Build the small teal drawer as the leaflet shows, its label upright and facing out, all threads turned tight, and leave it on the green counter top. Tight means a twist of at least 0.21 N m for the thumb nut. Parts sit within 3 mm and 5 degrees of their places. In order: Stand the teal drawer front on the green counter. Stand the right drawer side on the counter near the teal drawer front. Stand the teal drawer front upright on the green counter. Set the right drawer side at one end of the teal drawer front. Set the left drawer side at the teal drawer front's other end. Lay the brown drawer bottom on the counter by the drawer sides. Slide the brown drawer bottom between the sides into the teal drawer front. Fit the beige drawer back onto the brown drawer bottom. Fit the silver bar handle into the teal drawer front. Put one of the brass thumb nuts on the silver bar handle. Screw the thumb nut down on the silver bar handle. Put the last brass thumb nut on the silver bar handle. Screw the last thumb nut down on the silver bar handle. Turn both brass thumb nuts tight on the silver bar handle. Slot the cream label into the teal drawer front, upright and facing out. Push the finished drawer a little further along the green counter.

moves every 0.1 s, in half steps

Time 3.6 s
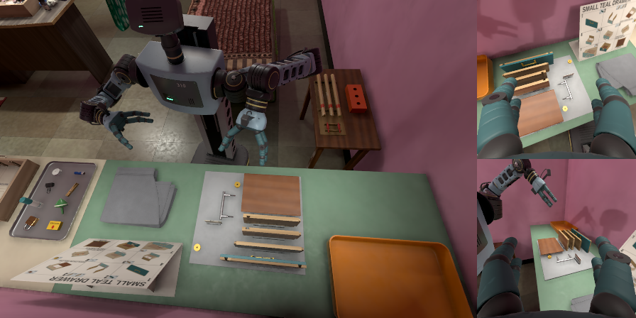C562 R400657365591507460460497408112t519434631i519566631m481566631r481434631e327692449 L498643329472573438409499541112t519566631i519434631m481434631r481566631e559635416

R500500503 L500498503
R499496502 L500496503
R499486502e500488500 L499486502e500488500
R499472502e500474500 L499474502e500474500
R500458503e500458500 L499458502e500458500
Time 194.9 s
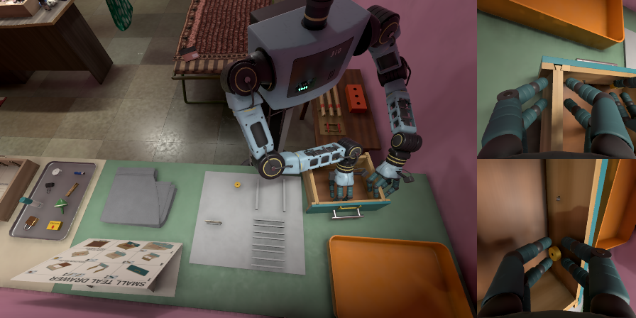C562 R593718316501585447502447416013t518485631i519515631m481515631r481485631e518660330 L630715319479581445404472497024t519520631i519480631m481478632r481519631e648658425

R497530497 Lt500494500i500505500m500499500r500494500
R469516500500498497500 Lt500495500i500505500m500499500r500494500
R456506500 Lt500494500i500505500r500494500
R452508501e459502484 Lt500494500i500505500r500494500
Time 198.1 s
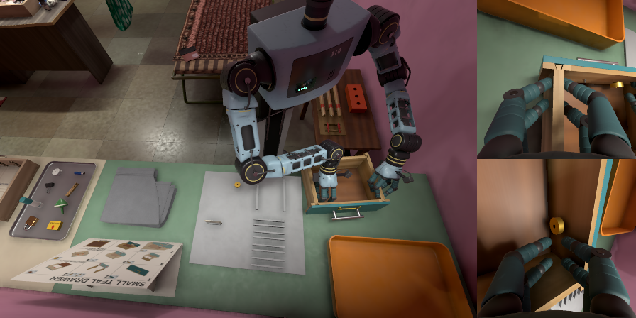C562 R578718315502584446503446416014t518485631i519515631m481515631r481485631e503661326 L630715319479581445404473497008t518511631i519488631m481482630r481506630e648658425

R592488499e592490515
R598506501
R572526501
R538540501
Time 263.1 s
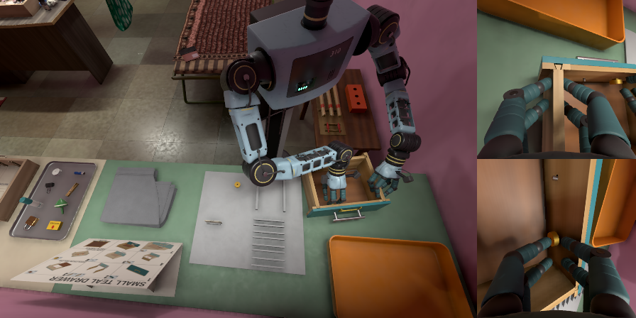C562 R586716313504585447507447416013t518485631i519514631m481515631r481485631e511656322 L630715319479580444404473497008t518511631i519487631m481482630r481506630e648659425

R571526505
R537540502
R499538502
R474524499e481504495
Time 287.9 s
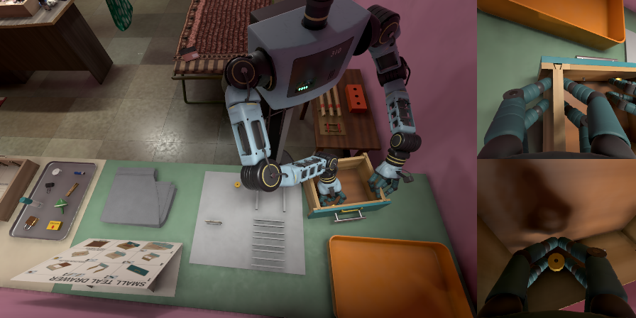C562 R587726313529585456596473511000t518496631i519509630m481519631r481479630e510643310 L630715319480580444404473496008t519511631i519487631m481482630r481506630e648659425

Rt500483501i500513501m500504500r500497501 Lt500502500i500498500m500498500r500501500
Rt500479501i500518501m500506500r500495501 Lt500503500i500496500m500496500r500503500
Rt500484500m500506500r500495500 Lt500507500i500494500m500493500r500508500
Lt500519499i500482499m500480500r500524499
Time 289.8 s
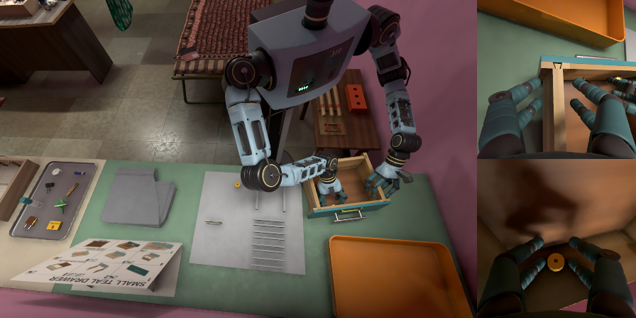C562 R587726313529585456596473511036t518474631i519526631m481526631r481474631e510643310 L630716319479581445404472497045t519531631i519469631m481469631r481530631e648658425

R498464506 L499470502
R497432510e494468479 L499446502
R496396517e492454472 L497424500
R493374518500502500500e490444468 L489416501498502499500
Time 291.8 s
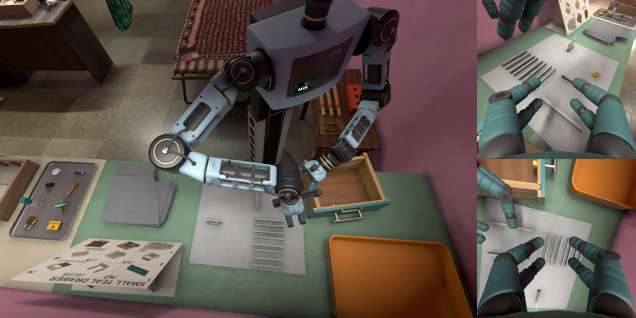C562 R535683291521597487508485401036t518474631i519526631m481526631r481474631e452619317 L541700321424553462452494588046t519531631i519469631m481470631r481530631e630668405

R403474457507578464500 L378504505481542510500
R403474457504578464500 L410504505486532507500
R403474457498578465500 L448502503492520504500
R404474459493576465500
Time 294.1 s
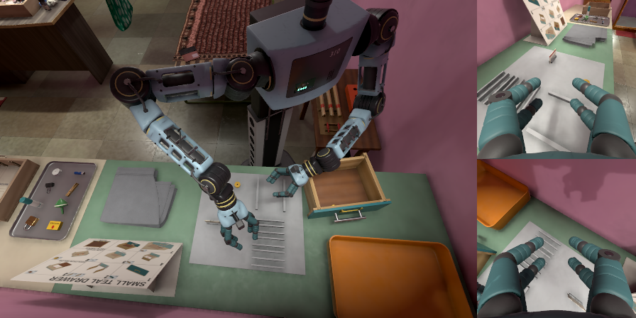C562 R496673272531577444413499450036t518474631i519526631m481526631r481474631e431597352 L526700322416547473469500595046t519531631i519469631m481470631r481530631e622669395

B496497497
B487488489
B475478479
B464470470
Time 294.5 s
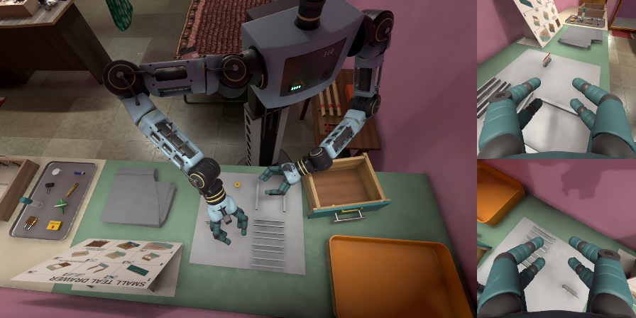C562 R484673278528577443411499454036t518474631i519526631m481526631r481474631e423597359 L515700326415547477473499596046t519531631i519469631m481470631r481530631e615669395

B459466466
B460465466
B466470471
B476480480
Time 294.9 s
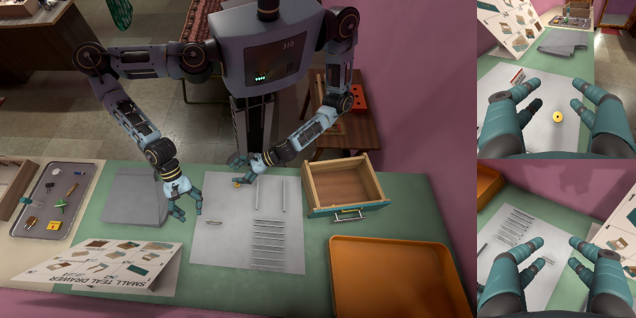C562 R452673293524577441408500462036t518474631i519526631m481526631r481474631e399597380 L488700338414548484481500598046t519531631i519469631m481470631r481530631e594669398

B489491491
L514500496500500503500
hold
hold
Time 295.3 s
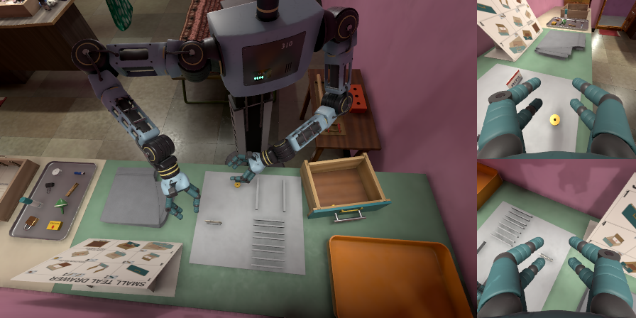C562 R450672294523577440407499463036t518474631i519526631m481526631r481474631e396597383 L487700339413546485483500599046t519531631i519469631m481470631r481530631e592669399

L495500503
hold
hold
hold
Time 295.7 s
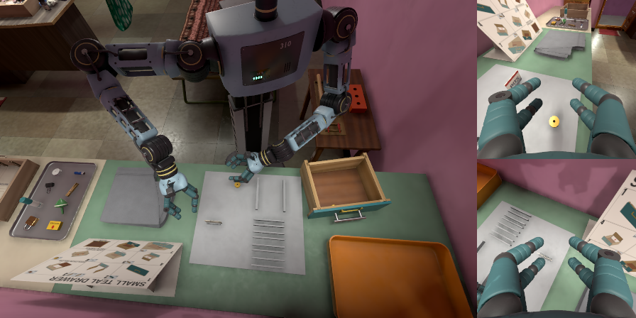C562 R448673295523577440407499463036t518474631i519526631m481526631r481474631e396597383 L485700340413547485483500599046t519531631i519469631m481470631r481530631e591669398

hold
hold
hold
hold
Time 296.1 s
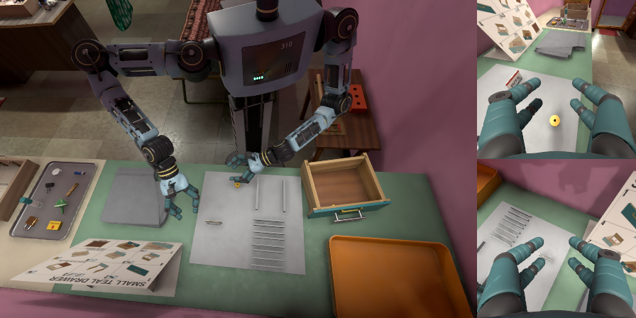C562 R449673295523577440407499463036t518474631i519526631m481526631r481474631e396597383 L486700340413547485483500599046t519531631i519469631m481470631r481530631e591669398

hold
L502518501
L503540503
L502568501
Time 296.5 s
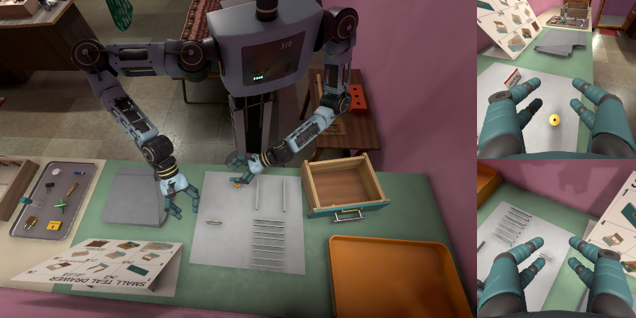C562 R449673295523577440407499463036t518474631i519526631m481526631r481474631e396597383 L486704340413547485483500599046t519531631i519469631m481470631r481530631e591669399

L500582503
L500582503
L502570504
L503544503
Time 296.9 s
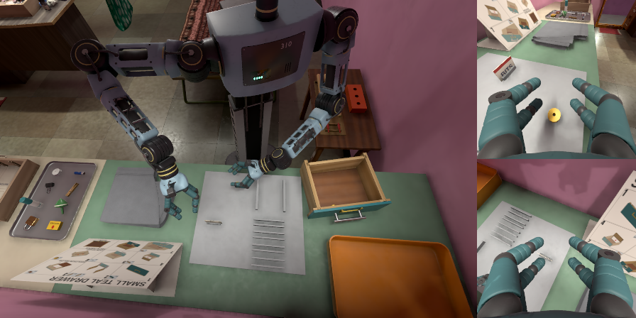C562 R449673295523577440407499463036t518474631i519526631m481526631r481474631e396597383 L485717340413546485483500599046t519531631i519469631m481470631r481530631e586670400

L503522503
hold
hold
hold
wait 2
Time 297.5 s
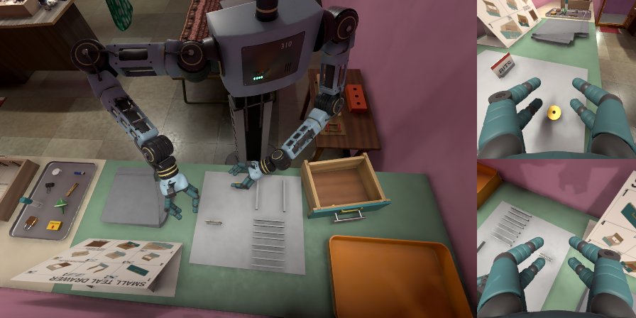C562 R449673295523577440407499463036t518474631i519526631m481526631r481474631e396597383 L486719340413547485483500599046t519531631i519469631m481470631r481530631e585670400

L504516498
L505534497
L505544497
L506544500
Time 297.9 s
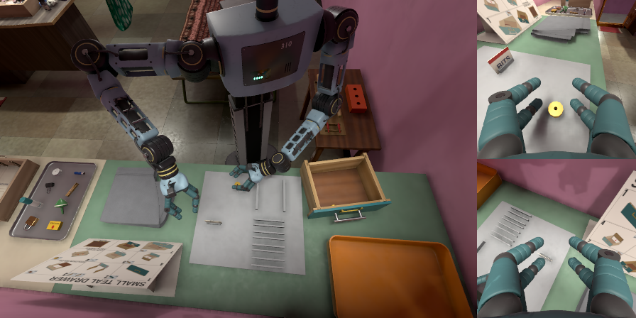C562 R449673295523577440407499463036t518474631i519526631m481526631r481474631e396597383 L486724339413547485483500599046t519531631i519469631m481470631r481530631e583671400

L504538501
L504534501
L502522501
hold
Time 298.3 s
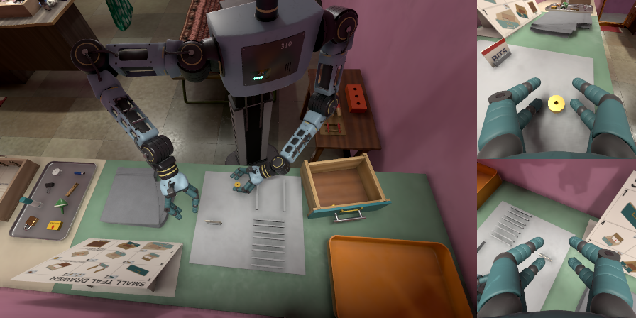C562 R449673295523577440407499463036t518474631i519526631m481526631r481474631e396597383 L486729339413547485483500599046t519531631i519469631m481470631r481530631e580671400

hold
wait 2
Lm500509501r500491501
Lm500507502r500494502
Lm500507502r500493502
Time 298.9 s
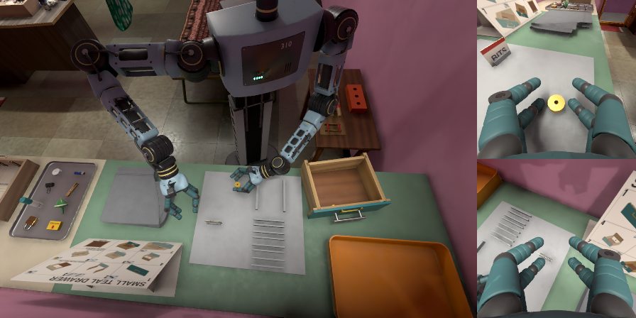C562 R449673295523577440407499463036t518474631i519526631m481526631r481474631e396597383 L486729339413547485483500599046t519531631i519469631m481475632r481525632e579671400

Lm500509501r500492501
Lm500510500r500490500
Lm500511499r500489499
Lm500513497r500488498
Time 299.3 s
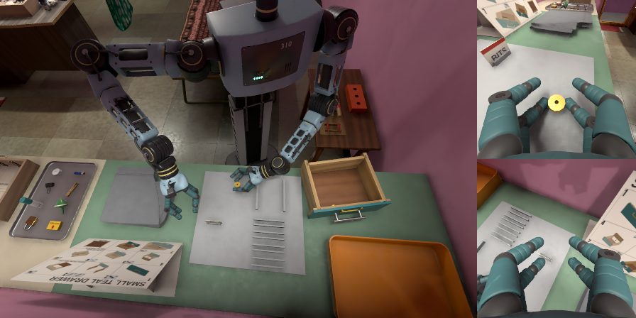C562 R449673295523577440407499463036t518474631i519526631m481526631r481474631e396597383 L486729339413547485483500599046t519531631i519469631m481480634r481520634e579671400

Lm500513496r500487497
Lm500513496
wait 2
R517500504502490504500t500502499i500496499m500497499r500503499 L502470501
R533504507505478507500t500507498i500489497m500489498r500510498 L502438501
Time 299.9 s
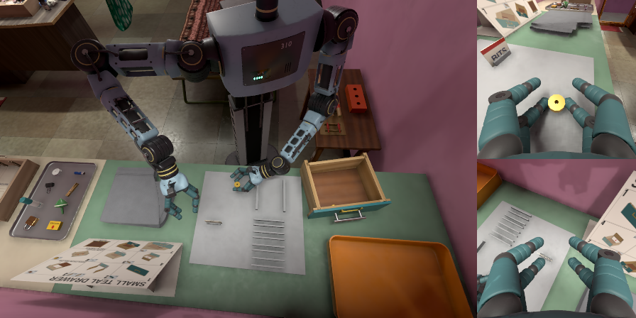C562 R449673295523577441407499462035t518474631i519525631m481526631r481474631e396597383 L486729339413547485483500599046t519531631i519469631m481481634r481519634e580671400

R559506508510462513500t500503500i500495499m500496500r500504500 L502402501
R580510510513448519500t500507498i500489497m500489497r500510497 L504378501498500499500
R599512513516436524500t500497501i500505501m500504501r500496501 L516366500497504495500e565478476
R611514514517428527500t500497501 L537366497495510488500
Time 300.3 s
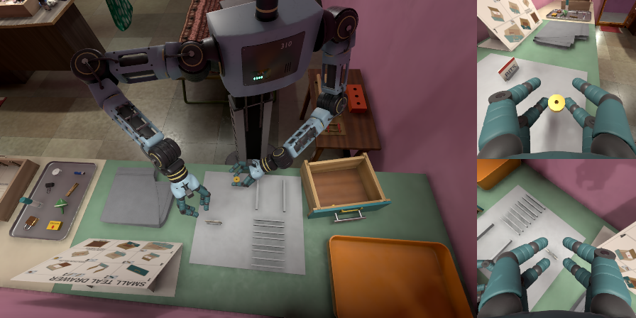C562 R461675296529583453421494440021t518480630i519517629m481518629r481482629e397600374 L487711339414548485483501599046t519531631i519469631m481481634r481519634e589669399

R616516517515424528500r500494502 L574396489491524477500
R621516518513422532500 L609430482487534463500
R622516516510422532500 L636464475482544453500
R622514516504422532500 L648482473480548449500
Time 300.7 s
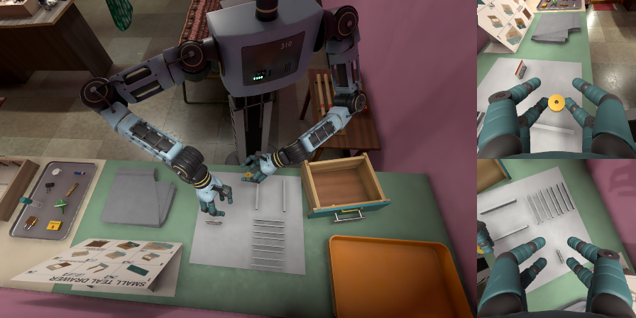C562 R478678299531591471450489414031t518476631i519524631m481524631r481476631e403611357 L499698337420559492496508600046t519531631i519469631m481481634r481519634e602661391

R622516519501422533500e585562389 L654492472478550448500
R622516519496422533500 L655494474478550448500
R622516519493422533500 L655496474476550448500
R622516519489422532500 L654496475471548450500
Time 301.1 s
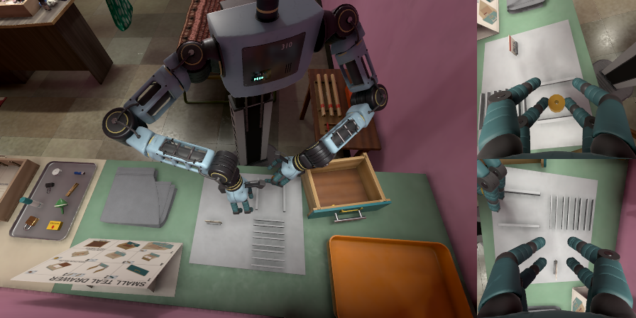C562 R497681301523596484495485401032t518476631i519524631m481524631r481476631e418621339 L524697333440580502526517595046t519531631i519469631m481481634r481519634e613651385

R621516521484424531500 L656498476467548452500
R621516521481424529500 L657498478465548455500
R623516522478422526500e626514444 L657498478461548459500e563446524
R621516521475422523500e624506455 L657498478458548462500
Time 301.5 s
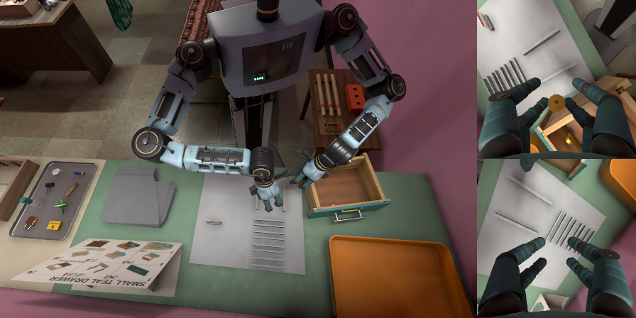C562 R517684304512598484541480411032t518476631i519524631m481524631r481476631e438626328 L550697328464593499555522580046t519531631i519469631m481481634r481519634e623642387

R620518522472422518500e619502467 L656500476455548467500
R618518521470422517500 L657500478452548470500
R617518522468422513500 L656500479449548473500
R617518522467422509500 L654500481448548475500
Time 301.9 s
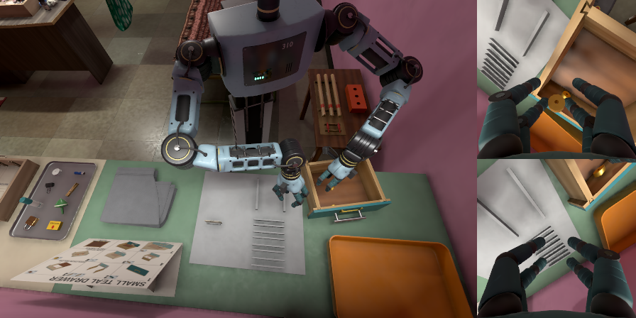C562 R540687308510595472581476447032t518476631i519524631m481524631r481476631e458626323 L580698323480596479581529551046t519531631i519469631m481481634r481519634e634635398

R615518521465422505500 L652500481447546476500
R614520520465424502500 L644504480450544479500
R602526518469430500500e570502507 L621526484459536481500
R588536516473438498500 L591550488468528486500
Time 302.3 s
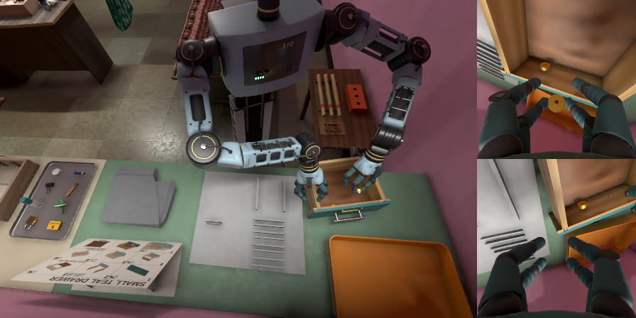C562 R557690310520590462595472485032t518476631i519524631m481524631r481476631e472627323 L602698320482590459593529524046t519531631i519469631m481481634r481519634e640629412

R559556510483458499500 L555572494479518490500
R529568506491476498500 L525580498
R509556502 L506580500
R499532502 L496574502
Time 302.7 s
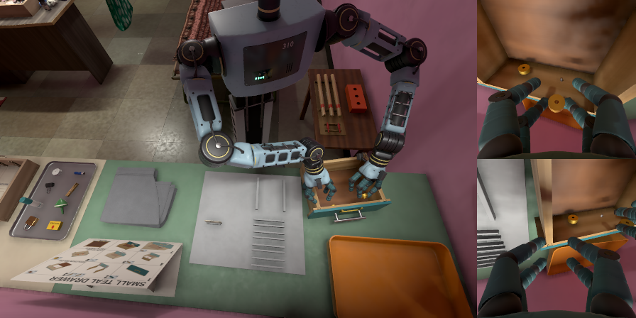C562 R567700312530586459595473511032t518476631i519524631m481524631r481476631e478631326 L611711319482585451596526510046t519531631i519469631m481481634r481519634e639632413

R496512502 L496550502
hold
R496500502 L497508503
hold
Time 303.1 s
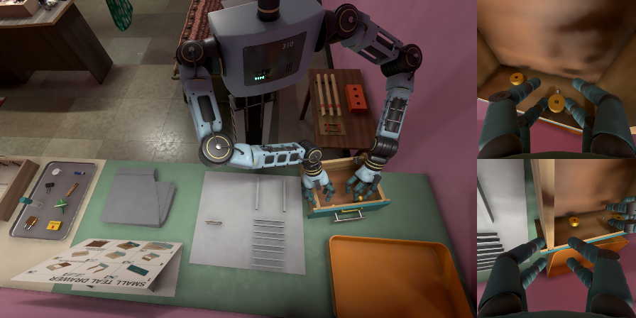C562 R567702312530586459595472511032t518476631i519524631m481524631r481476631e478632326 L611718319482585451596526511046t519531631i519469631m481481634r481519634e638635412

hold
hold
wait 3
R494498500 L494496500
hold
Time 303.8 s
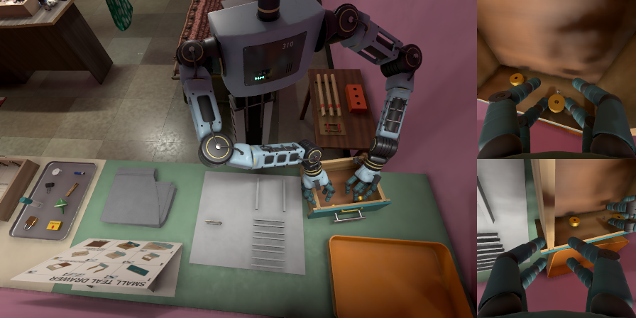C562 R567702312530586459595472511032t518476631i519524631m481524631r481476631e477632326 L611718319482585451596526511046t519531631i519469631m481481634r481519634e638635411

hold
hold
hold
R495518503500502500500 L497510500
R492538506 L494522500
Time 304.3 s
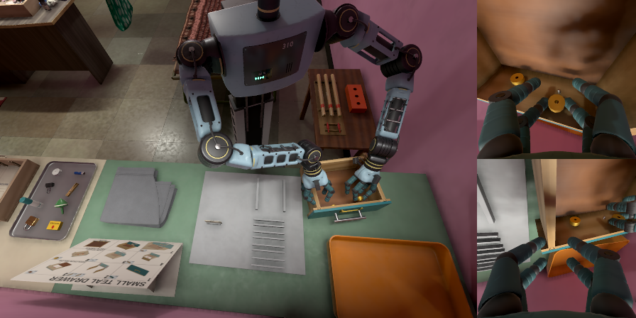C562 R567702312530586459595472511032t518476631i519524631m481524631r481476631e477632326 L611718318482585451596526511046t519531631i519469631m481481634r481519634e638635411

R494550508 L494530500
R496552505498502499500 L493532502501502498500
R499548504
R499546502 L496510502
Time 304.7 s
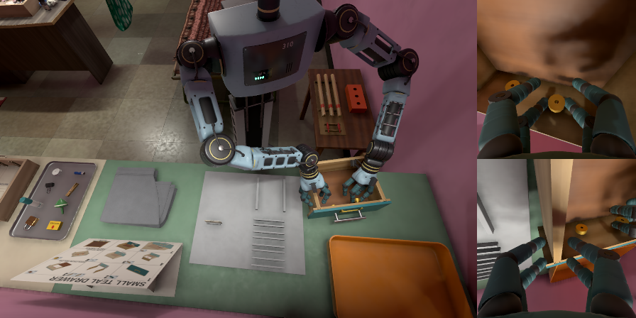C562 R566711312530586459595472510032t518476631i519524631m481524631r481476631e478636328 L610723318482586452596526510046t519531631i519469631m481481634r481519634e636638410

R499532502e512510507 L499502502
R497516503500500500500
hold
hold
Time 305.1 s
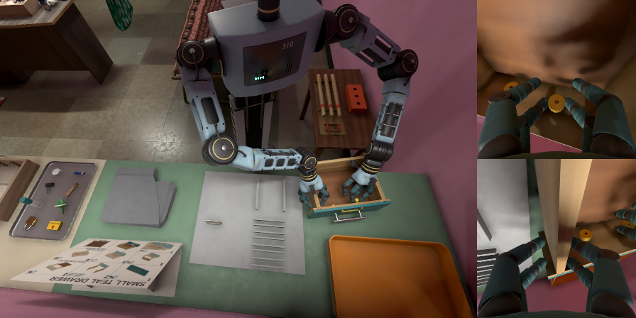C562 R566715312530586459595472510032t518476631i519524631m481524631r481476631e480637329 L610724318482586452596526510046t519531631i519469631m481481634r481519634e636638410

hold
R497498500t500505500i500496500m500495500r500505500 L497502500
L497506500
Rt500505500i500496500r500505500 L497510500
Rt500505500i500496500m500495500r500505500 L497512500
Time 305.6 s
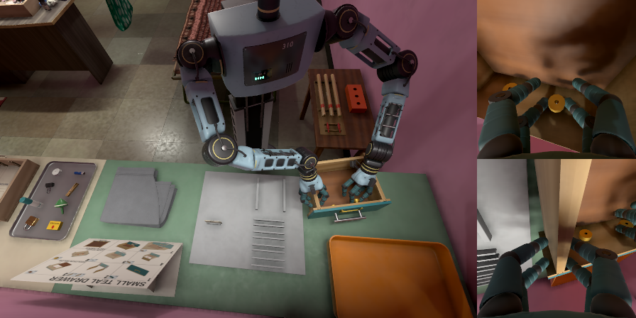C562 R566715312530586459595472510023t518481631i519521631m481520631r481480631e480637329 L610725318482586452596526510046t519531631i519469631m481481634r481519634e635639409

Rt500505500i500496500m500495500r500505500
Rt500505500i500496500r500505500
Rt500503500i500496500m500501500r500505500
Rt500499500i500496501m500501500r500505500 L496498502
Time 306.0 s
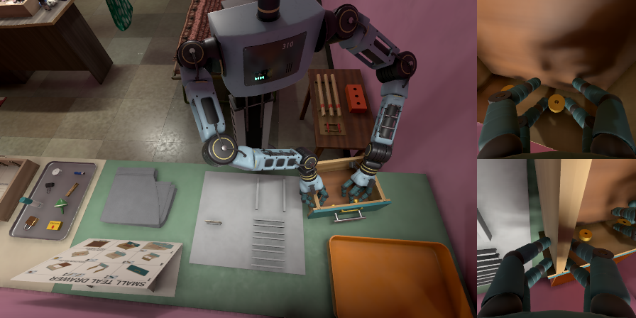C562 R566715312530586459595472510015t518485632i519516631m481518631r481486631e480637329 L610726318482586452596525510046t519531631i519469631m481481634r481519634e635639409

Rt500499500i500496501r500505500
R499500502i500496500r500505500
Rt500501500i500499500m500498500r500501500
Rt500511496i500484493m500483494r500515493
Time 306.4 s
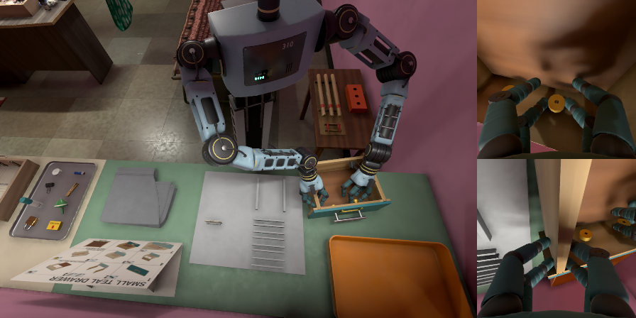C562 R566715312530586459595472510013t518485631i519514632m481518631r481489631e480637329 L610726318482586452596525510046t519531631i519469631m481481634r481519634e635639409

Rt500521490i500471483m500469485r500528483
Rt500526485i500462474m500461475r500536473
Rm500463476
Rr500534475
Rt500523487
hold
L499498502
L498500499
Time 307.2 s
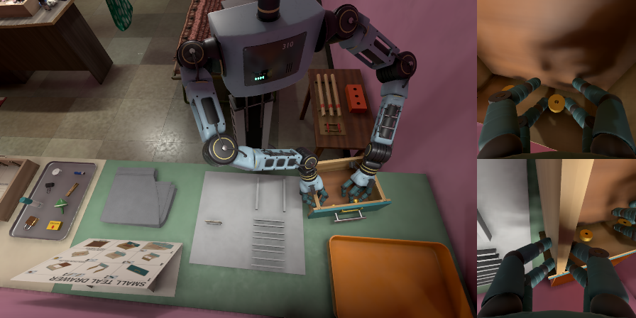C562 R566715312530586459595472510008t518488630i519512631m481516631r481492630e480637329 L610726318482586452596525510046t519531631i519469631m481481634r481519634e635639409

L500500494e498498490
L498498493e497498487
L499498492e497498487
L498498493500500497500
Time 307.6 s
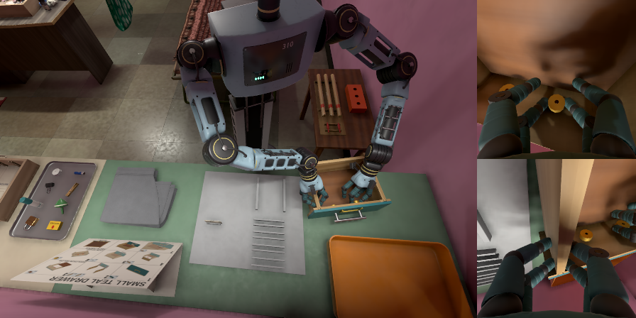C562 R566715312530586459595472510008t518488630i519512631m481516631r481492630e480637329 L610726317482586452596525510046t519531631i519469631m481481634r481519634e635639407

L497498495501500490500
L496498499502500478500
L496498499504500464500
L496498499504500451500
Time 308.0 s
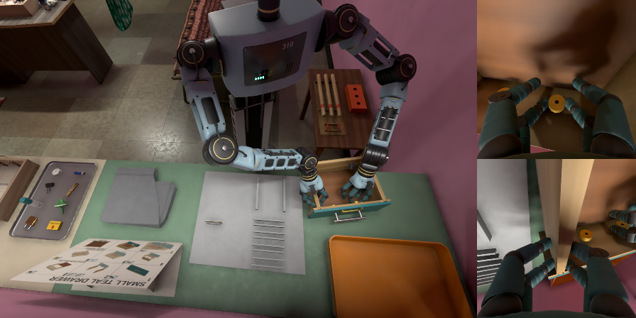C562 R566715312530586459596472510008t518488630i519512631m481516631r481492630e480637329 L610726316493588453599513510046t519531631i519469631m481481634r481520634e634640406

L496498499504500443500
Ri500463474m500463475 L494496500503500440500
L494498500503498440500
L494498500503498440500
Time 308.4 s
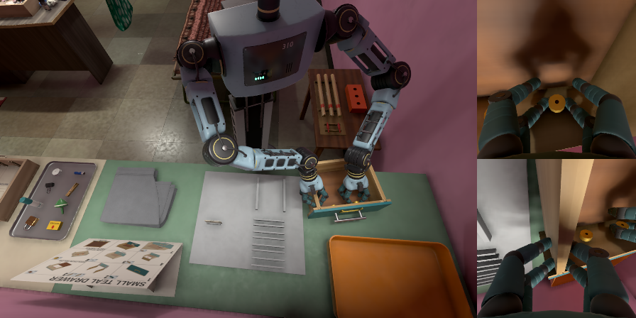C562 R566715312530586459596472510008t518488630i519512631m481516631r481492630e480637329 L611727316522587456597480510046t519531631i519469631m481481634r481520634e630644402

L496498499504500446500
L496496499503500453500
L496496499503500466500
hold
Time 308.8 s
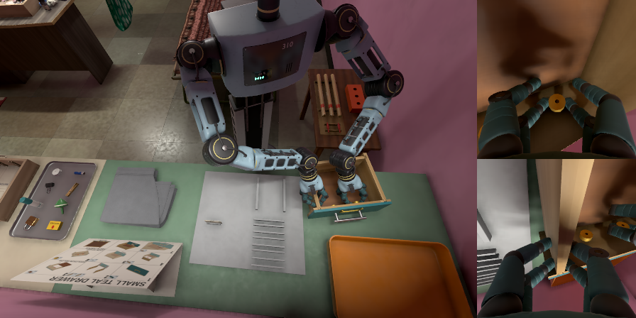C562 R566715312530586459595472510008t518488630i519512631m481516631r481492630e480637329 L611726316543580457590457510045t519531631i519470631m481481634r481520634e625647397

L499500502
hold
Li500498500
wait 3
Li500499500m500506498r500493498
Li500500501m500499500r500499500
Lt500499500i500499500r500501500
Rt501522488i500463473r500534476 Lt500496500
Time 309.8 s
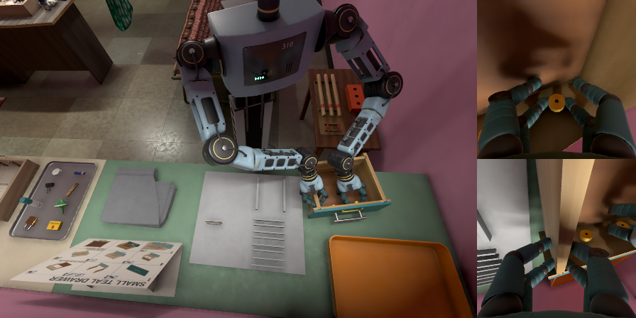C562 R566715312530586459595472510008t518488630i519512631m481516631r481492630e480637329 L611726316545579458589455510044t519531631i519471630m481480634r481521635e624648396

L499490502t500495500
L499474504
L498460506
L498450509i500503500
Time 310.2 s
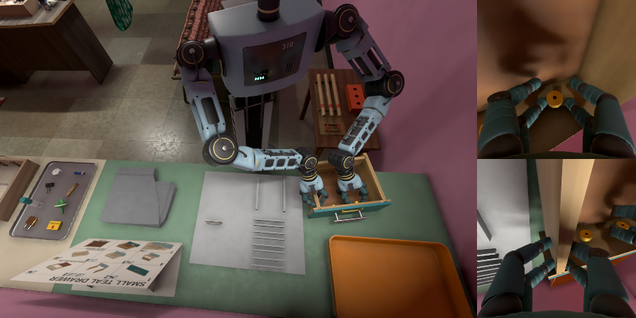C562 R567715312530586459596472510008t519488630i519512631m481516631r481492630e480637329 L611723316545579458589455509040t519526631i519470630m481477634r481521635e625647397

L498456509i500506500m500504499
hold
L497488503m500493498r500507498
Lt500499500i500501501r500507497
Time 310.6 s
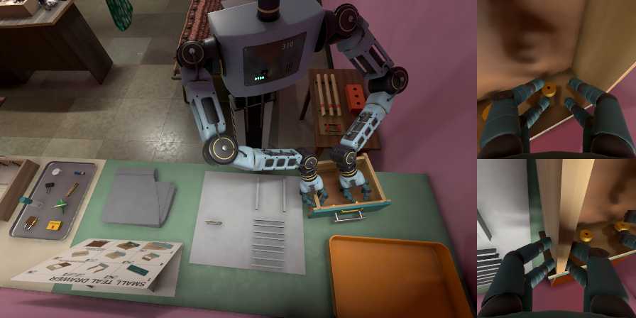C562 R566715312529586459596472510008t519488630i519512631m481516631r481492630e480637329 L611718317545579457589455509035t519526631i519475630m481479633r481522634e627645398

Lm500494498r500504497
Lm500499499
L497498503500498500500t500494500i500505500m500507499r500492499
L497498503499492507500m500506500r500489500
